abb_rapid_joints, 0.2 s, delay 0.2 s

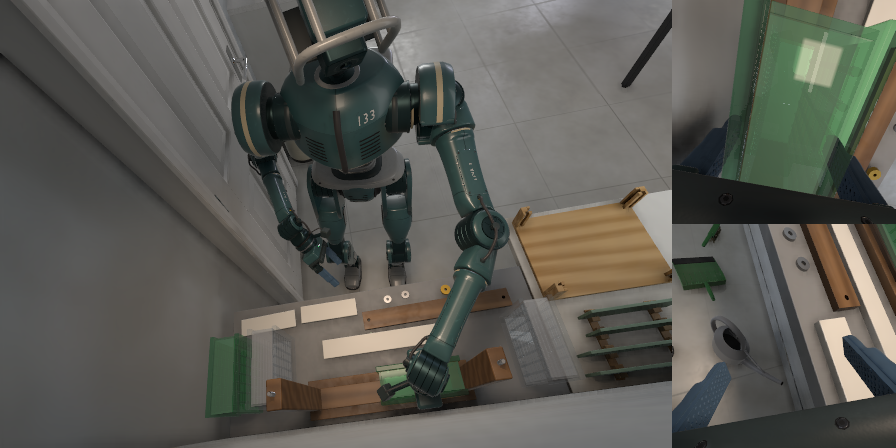R joints -27 18 -18 121 -144 50 -91, 294 -73 45, 42 60 -68, 83 5 56, 110. L joints 74 15 -70 47 -112 90 -52, 617 165 186, 0 0 -100, -99 -16 0, 80. Torso joints 489. Base. Camera 679 111 1076, -47 -16 -87, -5 99 -16
T_ROB_R: MoveAbsJ [-27.4,18.0,-18.1,121.0,-144.5,50.1,-90.8], vmax, fine, tool0;
T_ROB_R: g_MoveTo 110.0;
T_ROB_L: MoveAbsJ [73.6,15.1,-70.2,46.5,-112.0,90.0,-51.9], vmax, fine, tool0;
T_ROB_L: g_MoveTo 79.9;
Set_torso [488.7];
Set_base [0.0,0.0,0.0];

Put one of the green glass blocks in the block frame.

T_ROB_R: MoveAbsJ [-27.7,18.1,-18.1,121.1,-144.4,49.7,-91.0], vmax, fine, tool0;
T_ROB_L: MoveAbsJ [73.2,16.7,-69.8,47.8,-111.7,89.7,-52.4], vmax, fine, tool0;
T_ROB_L: g_MoveTo 66.6;
Set_base [-0.1,-0.1,0.0];
